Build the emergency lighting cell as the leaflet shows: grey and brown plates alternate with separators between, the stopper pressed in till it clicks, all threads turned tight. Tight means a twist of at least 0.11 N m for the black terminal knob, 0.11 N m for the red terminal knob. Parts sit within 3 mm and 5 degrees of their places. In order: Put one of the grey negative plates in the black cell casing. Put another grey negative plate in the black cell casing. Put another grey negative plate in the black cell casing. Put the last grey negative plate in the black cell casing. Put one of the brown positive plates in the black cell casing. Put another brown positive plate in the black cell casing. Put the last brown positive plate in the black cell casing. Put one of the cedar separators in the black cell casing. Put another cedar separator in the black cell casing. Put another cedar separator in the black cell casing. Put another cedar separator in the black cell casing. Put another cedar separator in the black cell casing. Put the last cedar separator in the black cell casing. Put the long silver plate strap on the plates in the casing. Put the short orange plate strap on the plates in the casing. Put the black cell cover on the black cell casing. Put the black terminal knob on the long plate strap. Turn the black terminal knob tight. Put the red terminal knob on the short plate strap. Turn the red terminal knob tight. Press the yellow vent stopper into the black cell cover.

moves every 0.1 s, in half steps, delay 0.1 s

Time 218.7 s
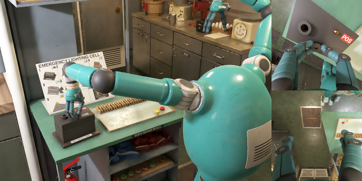C527 R610599635500600500417500445126t500425646i512574647m488574647e674577619 L428678541500600500555500584018t500519645i512484646m488485646e472609483

L500502500500610500500t500493498i500507498m500506498
L502502499500610500500
L503502501500610500500e497496499
L500502500499608498500
L500502500499596498500t500491496i500508497m500508497
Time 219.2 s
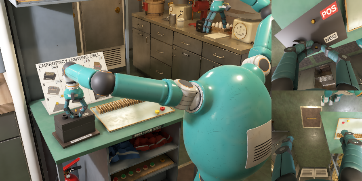C527 R610598635500600500417500444126t500425646i512574647m488574647e674577619 L428678541500600500600500497018t500519645i512484646m488485646e472610482

L502502499502578499500t500490496i500509497
L503502501502546499500t500489496m500509497
Li500510497
hold
hold
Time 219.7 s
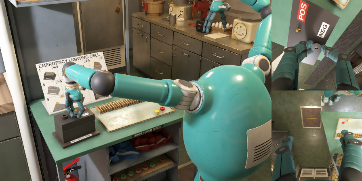C527 R610598634500600500417500444126t500425646i512574647m488574647e674577619 L428679540500600500582500443017t500518645i512484646m488485646e472610482

L501500502t500495498i500505498m500505498
L503500501500496500500t500499500i500500501m500501500
L503500501t500501500i500498500m500498500
L501500502500494500500t500503500i500497500m500497500
L501500502499468498500t500504500i500496500m500496500
L501500502500436500500t500504500i500496500
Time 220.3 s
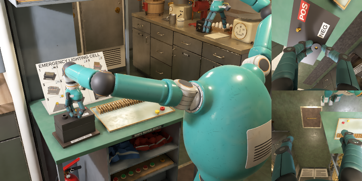C527 R610598634500600500417500444126t500425646i512574647m488574647e674577619 L428678541500600500585500447022t500521645i512481646m488482646e472610482

L501500502498412501500t500501500m500497500
L500500500498398501500t500501500i500498500m500497500e499492503
L498500501500392500500t500501500i500498500m500497500
L498500501501390502500
L500500500500390500500
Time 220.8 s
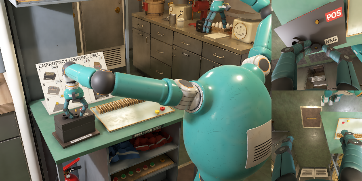C527 R610598635500600500417500445126t500425646i512574647m488574647e674577619 L428678541500600500595500532030t500524645i512477647m488477646e472610482

L500500500500390500500i500499500
L500500500498392501500t500501500e499492503
L500500500498392501500
L499498503501390502500
L500500500501390502500
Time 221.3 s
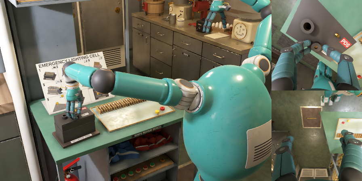C527 R610598635500600500417500445126t500425646i512574647m488574647e674577619 L428678541500600500522500598032t500525645i512476647m488477646e472609483

L499500498500390500500
L499500498500390500500e499492503
L498500501498392501500
L498500501498392501500
L499502498500390500500
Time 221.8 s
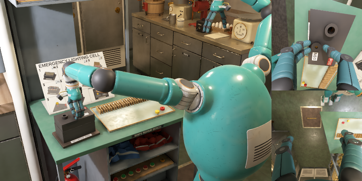C527 R610598634500600500417500444126t500425646i512574647m488574647e674576619 L428678541500600500429500570032t500525645i512476647m488477646e473608483

L500500500500392500500t500497500i500504500m500504500
L500500500500404500500t500496500i500505500m500505500
L500500500500422500500i500505500e498494501
L499500498500454500500t500496500i500505500m500505500
Lt500496500i500505500m500505500
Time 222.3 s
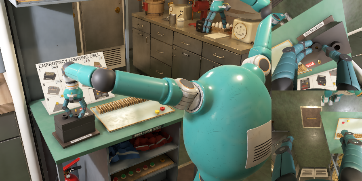C527 R610598635500600500417500444126t500425646i512574647m488574647e674576619 L428678541500600500400500492024t500522645i512481647m488481646e473608483

Lt500501500i500505500m500505500
Lt500501500i500501500m500501500
L500500500500506500500t500494498i500504498m500504498
L500502500500532500500t500484494i500510496m500509496
L501502502500564500500t500476490i500516493m500516493
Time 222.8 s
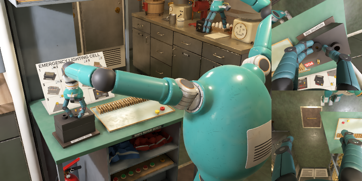C527 R610598635500600500417500444126t500425646i512574647m488574647e674577619 L428678541500600500400500494020t500521645i512484646m488484646e473608483

L501500502500590500500t500475489i500518493m500518493
L501500502500604500500i500519492m500518493
L501500502500610500500e498498501
L501500502500612500500
L502500504500612500500
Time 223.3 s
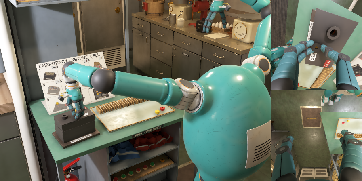C527 R610598635500600500417500444126t500425646i512574647m488574647e674577619 L428679541500600500433500574016t500518645i512484646m488485646e472609483

L503500501502610499500
L503500501501612497500
L503500503500612500500e498498501
L503500503500612500500
L503500503502610499500
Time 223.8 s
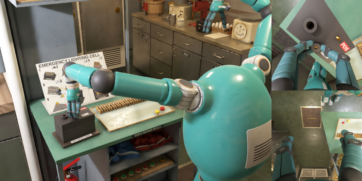C527 R610598634500600500417500444126t500425646i512574647m488574647e674577619 L428679541500600500529500596016t500517644i512484646m488484646e472609483

L503500501501598497500
L503500501500584500500
L502500504500572500500
L502500504502566499500e498496501
L502500504501562497500
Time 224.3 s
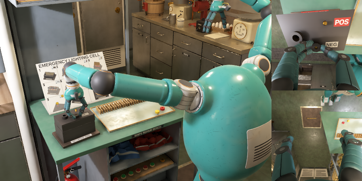C527 R610598634500600500417500444126t500425646i512574647m488574647e674577619 L428679541500600499590501544016t500517644i512484646m488484646e472610482

L502500504502558499500
L502500505500538500500
Lt500478490i500523491
hold
hold
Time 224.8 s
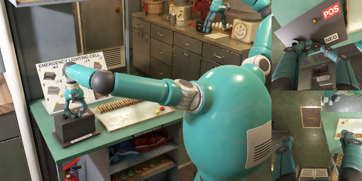C527 R610598634500600500417500444126t500425646i512574647m488574647e674577619 L428679540500600499599501513015t500517644i512482647m488487646e472610482

L502502505502516499500t500473485i500529486m500520490
L502502505502534499500t500472484i500530485m500522489
L503502507502540499500t500471484i500531485
L504500509501538497500t500471484i500532485m500520491
L505500511499524498500i500533484m500517492
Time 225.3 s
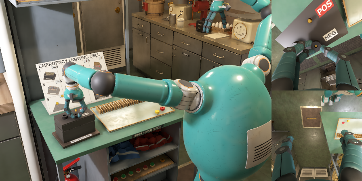C527 R610598634500600500417500444126t500425646i512574647m488574647e674577619 L428679540499600500600501491013t500516644i512481647m488491644e472610481

L505500511500510500500
Li500534483m500512494
hold
L506502513501504497500t500478489i500527489m500509496
Lt500492497i500510497m500503499
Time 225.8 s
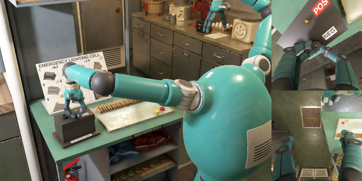C527 R610598634500600500417500444126t500425646i512574647m488574647e674577619 L428679540499600500599501485012t500516644i512480647m488493644e472610481

Lt500501500i500499500m500499500
Lt500502500i500498500m500498500
Lt500503500i500498500m500497500
Lt500504500i500497500m500496500
Lt500507500i500496500m500487501
Lt500505501i500496500m500483502
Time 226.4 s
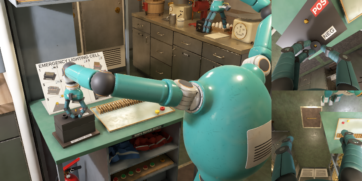C527 R610598634500600500417500444126t500425646i512574647m488574647e674577619 L428679540500600499599500483020t500520644i512477646m488490644e472610482

L503500512m500481503
Lm500482503
L499498503t500501500i500501500m500493501
L499482498t500501500i500502500m500502500
L504468500500498500500m500506500
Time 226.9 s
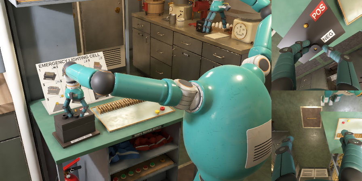C527 R610598635500600500417500445126t500425646i512574647m488574647e674577619 L429678542500600500598500483035t500524645i512474646m488470647e472610482

L518462512500494500500
L537464523500490500500i500501500
L562480536500482500500t500498500i500502500
L585498548500476500500t500491498i500507499m500505499e500486504
L596510554500472500500t500497500i500502500m500503500e498486514
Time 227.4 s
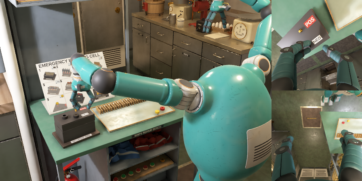C527 R610598635500600500417500445126t500425646i512574647m488574647e674577619 L439670547500600500600500493031t500524645i512477646m488476647e473608481

L599510557500472500500t500502501i500499500m500500501e497486523
L599512557499472498500i500497501m500498501e495488533
L598508557499472498500m500498500
L597508556500472500500
L597508556500472500500
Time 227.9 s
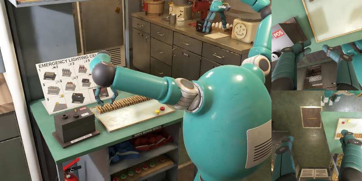C527 R610598635500600500417500445126t500425646i512574647m488574647e674577619 L466673563500600499598500519030t500524646i512477647m488477647e473605489

L598510557502472499500e502480563
L597510556501472497500
L597508556499472498500
L599510557500472500500
L598510557500472500500e519482588
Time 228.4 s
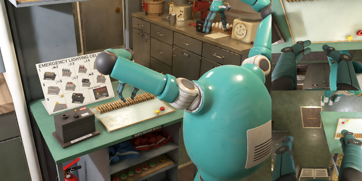C527 R610598635500600500417500444126t500425646i512574647m488574647e674577619 L492675578500600499590501543031t500524646i512477647m488476647e473600507

L598508557502470499500e528478588
L597508556502470499500e533482590
L597508556500472500500e540486591
L597512556500472500500e548490593
L595508556502472499500e553490586
